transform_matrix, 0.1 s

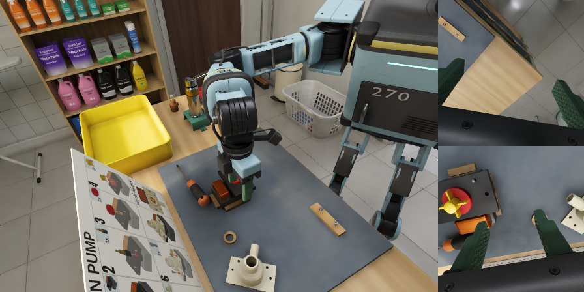R 561 -297 130, 0 0 -100, 49 87 0, 56. L 419 111 360, 0 0 -100, 0 100 0, 110. Base. Camera 909 -84 620, -60 -45 -66, -54 84 -8
right matrix: -0.869 0.495 0.005 0.561 0.495 0.869 0.002 -0.297 -0.003 0.004 -1.000 0.130; gripper: 0.056
left matrix: -1.000 -0.002 0.001 0.419 -0.002 1.000 0.000 0.111 -0.001 0.000 -1.000 0.360; gripper: 0.110
base: 0.000 0.000 0.000

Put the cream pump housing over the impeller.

right matrix: -0.869 0.494 0.010 0.604 0.494 0.869 0.001 -0.263 -0.008 0.006 -1.000 0.128
left matrix: -1.000 -0.002 0.000 0.418 -0.002 1.000 -0.001 0.111 0.000 -0.001 -1.000 0.359
